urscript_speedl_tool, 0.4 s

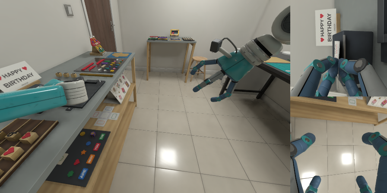R 195 186 330, -47 82 34, 73 14 67, 94, tips 0 -54 123, 54 0 123, 0 53 123, -54 0 123. L -401 250 406, -83 26 49, 53 62 58, 0, tips 0 5 122, 5 0 122, 0 -6 122, -5 0 123. Base. Head 3 35. Camera 1146, 0 58 82, 100 0 0

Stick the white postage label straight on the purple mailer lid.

speedl(in_tool([0.000, 0.000, 0.000, 0.00, 0.00, 0.00]), a=5) # right
rq_move(66) # right
set_thumb([0.000, 0.000, 0.000]) # right
set_index([0.000, 0.000, 0.000]) # right
set_middle([0.000, 0.000, 0.000]) # right
set_ring([0.000, 0.000, 0.000]) # right
speedl(in_tool([0.122, -0.075, -0.089, -0.09, -0.10, -0.04]), a=5) # left
rq_move(255) # left
set_thumb([0.000, 0.019, 0.023]) # left
set_index([0.021, 0.000, 0.037]) # left
set_middle([0.000, -0.022, 0.036]) # left
set_ring([-0.021, 0.000, 0.033]) # left
set_base([0.000, 0.000, 0.000])
set_head([0.00, 0.00])
